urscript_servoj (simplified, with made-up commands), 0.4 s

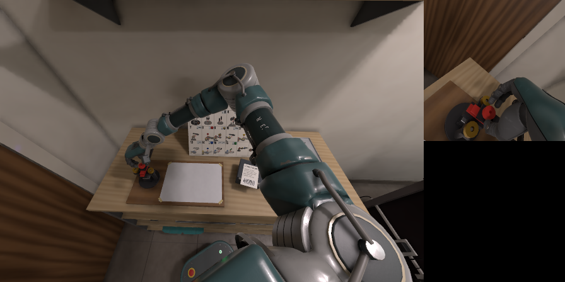R joints 95 21 -123 89 95 -18 1, 561 79 153, 3 6 -100, 43 90 7, 30, tips 15 25 124, 24 69 126, 6 70 125, -10 40 66, -22 39 60. Torso joints 787. Base. Head -29 50. Camera 122 -39 704, 56 -31 -77, -49 -87 0
servoj([1.6605, 0.3676, -2.1536, 1.5472, 1.6658, -0.3082, 0.0146])
rq_move(176)
set_thumb([0.015, 0.025, 0.124])
set_index([0.024, 0.069, 0.126])
set_middle([0.006, 0.070, 0.125])
set_ring([-0.010, 0.040, 0.066])
set_little([-0.022, 0.039, 0.060])
set_torso([0.787])
set_base([0.000, 0.000, 0.0000])
set_head([-0.5070, 0.8714])

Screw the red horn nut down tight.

servoj([1.3728, 0.3828, -1.7011, 1.3057, 1.9906, -0.8000, -0.9073])
set_ring([-0.010, 0.040, 0.065])
set_little([-0.021, 0.039, 0.059])
set_base([0.000, 0.000, -0.0004])
set_head([-0.5058, 0.8721])
